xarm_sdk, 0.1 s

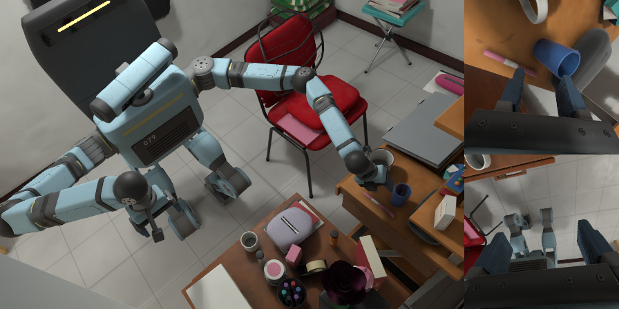R 577 -195 419, 0 0 -100, 0 -100 0, 94. L 834 450 108, 39 36 -84, 73 44 53, 47. Camera 1094 -133 1191, -56 22 -80, 60 77 -21
right.set_servo_cartesian([577.4, -194.9, 418.7, -180.0, 0.0, 0.0])
right.set_gripper_position(850)
left.set_servo_cartesian([833.8, 449.7, 107.6, 148.1, -5.4, 124.2])
left.set_gripper_position(429)

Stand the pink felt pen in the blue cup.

right.set_servo_cartesian([577.5, -195.1, 418.6, -180.0, 0.0, 0.0])
left.set_servo_cartesian([826.2, 445.9, 97.1, 156.4, 5.5, 140.6])
left.set_gripper_position(397)
